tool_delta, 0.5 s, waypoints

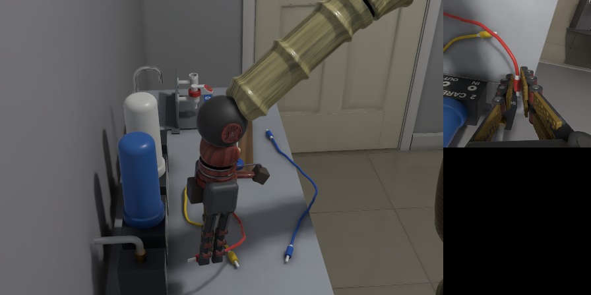R -29 748 763, -9 100 -3, 31 0 -95, 13. Camera 1717, 0 56 83, 100 1 0

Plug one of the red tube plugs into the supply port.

R490495523503500528487
